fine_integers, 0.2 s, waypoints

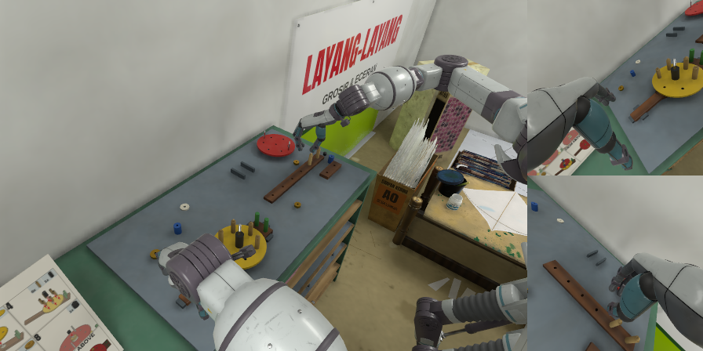R 724 -266 968, 5 0 -100, 100 3 5, 23, tips 21 36 153, 34 80 155, 9 80 155. L 783 468 1002, -1 0 -100, -90 44 0, 119, tips 21 14 152, 34 -129 154, 9 -130 155. Base. Camera 499 808 1677, 27 -73 -63, -92 -39 7
72445,-26605,96760,21595,22316,508,2349,2089,3626,15294,3398,8010,15507,860,8020,15489,78315,46793,100163,16567,-26624,-8,11900,2106,1386,15168,3364,-12923,15388,909,-13008,15454,0,0,0

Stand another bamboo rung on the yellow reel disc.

71496,-31247,95860,21108,22787,520,2335,2102,3634,15295,3400,8005,15509,860,8014,15492,78309,46805,100164,16568,-26623,-25,11900,2093,1389,15166,3303,-12994,15376,905,-13026,15453,14,1,-1
